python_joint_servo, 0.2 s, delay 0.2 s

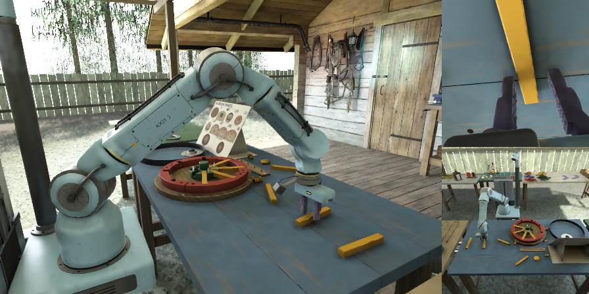R joints 23 47 15 89 -29 54 -23, 617 -142 31, 0 0 -100, 11 -99 0, 33. Torso joints 509. Base. Camera 96 -670 413, 42 87 -25, 90 -44 -3
arm.servo_j([0.410, 0.817, 0.257, 1.553, -0.512, 0.941, -0.405])
arm.gripper.move(0.033)
torso.move(0.509)
base.move(0.000, 0.000, 0.000)

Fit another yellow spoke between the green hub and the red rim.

arm.servo_j([0.407, 0.840, 0.252, 1.550, -0.511, 0.917, -0.396])
arm.gripper.move(0.000)
